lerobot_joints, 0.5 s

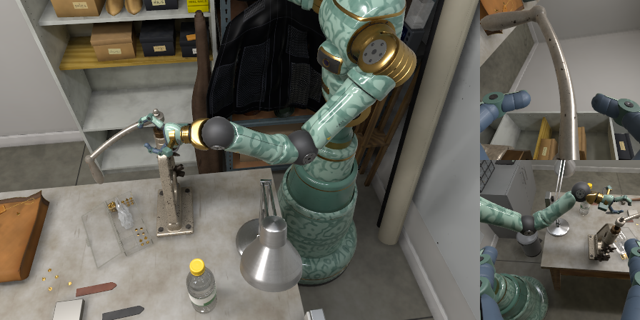R joints 94 34 -26 88 119 -99 72, 358 -89 562, 0 87 -50, 100 2 5, 83, tips 0 -50 96, 0 49 97. L joints 41 8 9 90 37 -55 139, 593 200 303, 94 -31 -17, 9 -27 96, 37, tips 0 25 84, 0 -23 85. Torso joints 413. Camera 489 750 832, -13 -64 -76, -98 20 1
{"right_j1.pos": 94.2, "right_j2.pos": 33.7, "right_j3.pos": -25.7, "right_j4.pos": 88.3, "right_j5.pos": 118.9, "right_j6.pos": -98.8, "right_j7.pos": 72.0, "right_grip.pos": 100, "right_thumb_x.pos": 0.0, "right_thumb_y.pos": -49.5, "right_thumb_z.pos": 96.4, "right_index_x.pos": 0.0, "right_index_y.pos": 49.0, "right_index_z.pos": 96.9, "left_j1.pos": 40.8, "left_j2.pos": 8.2, "left_j3.pos": 8.9, "left_j4.pos": 90.2, "left_j5.pos": 37.3, "left_j6.pos": -55.1, "left_j7.pos": 138.9, "left_grip.pos": 44, "left_thumb_x.pos": 0.0, "left_thumb_y.pos": 24.9, "left_thumb_z.pos": 84.5, "left_index_x.pos": 0.0, "left_index_y.pos": -22.9, "left_index_z.pos": 84.6, "t1.pos": 412.5}

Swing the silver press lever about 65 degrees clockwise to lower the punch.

{"right_j1.pos": 94.2, "right_j2.pos": 33.7, "right_j3.pos": -25.7, "right_j4.pos": 88.3, "right_j5.pos": 118.9, "right_j6.pos": -98.8, "right_j7.pos": 72.0, "right_grip.pos": 100, "right_thumb_x.pos": 0.0, "right_thumb_y.pos": -49.5, "right_thumb_z.pos": 96.5, "right_index_x.pos": 0.0, "right_index_y.pos": 49.0, "right_index_z.pos": 96.9, "left_j1.pos": 40.4, "left_j2.pos": 8.2, "left_j3.pos": 9.0, "left_j4.pos": 91.2, "left_j5.pos": 37.1, "left_j6.pos": -55.7, "left_j7.pos": 139.2, "left_grip.pos": 48, "left_thumb_x.pos": 0.0, "left_thumb_y.pos": 25.8, "left_thumb_z.pos": 84.3, "left_index_x.pos": 0.0, "left_index_y.pos": -24.8, "left_index_z.pos": 84.3, "t1.pos": 412.5}
